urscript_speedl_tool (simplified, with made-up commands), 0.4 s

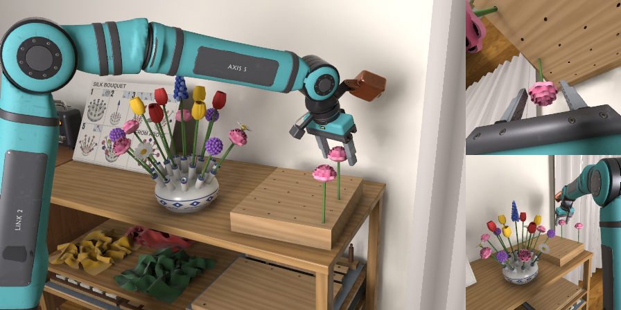R 234 404 1083, 31 91 27, -65 0 76, 66. Base. Camera 570, -2 34 94, 100 6 0

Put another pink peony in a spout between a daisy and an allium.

speedl(in_tool([0.001, 0.001, -0.001, 0.00, -0.01, 0.00]), a=5)
rq_move(164)
set_base([0.000, 0.000, 0.000])
